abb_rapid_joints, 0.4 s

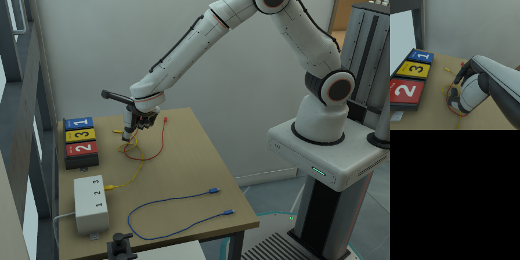R joints 27 36 101 -74 63 131, 532 -422 73, 20 -23 -95, -64 -77 5, 3, tips 25 49 155, 26 85 157, 9 61 105, -14 57 94, -30 55 84. Torso joints 526. Base. Camera 1056 572 773, -55 -66 -52, -78 62 4
MoveAbsJ [26.9,35.7,101.0,-74.4,62.7,131.4], vmax, fine, tool0;
g_MoveTo 3.0;
Set_thumb [24.6,48.6,154.5];
Set_index [25.6,84.5,156.6];
Set_middle [9.1,61.3,105.1];
Set_ring [-14.3,57.1,93.8];
Set_little [-30.2,55.1,84.4];
Set_torso [526.0];
Set_base [0.0,0.0,0.0];

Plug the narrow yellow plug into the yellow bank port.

MoveAbsJ [36.9,38.2,100.1,-74.2,55.1,136.1], vmax, fine, tool0;
g_MoveTo 2.9;
Set_thumb [24.6,48.3,155.0];
Set_index [25.6,85.0,156.6];
Set_middle [9.0,61.5,104.9];
Set_ring [-14.4,57.2,93.6];
Set_little [-29.7,55.2,84.3];
Set_base [0.0,-0.1,0.0];
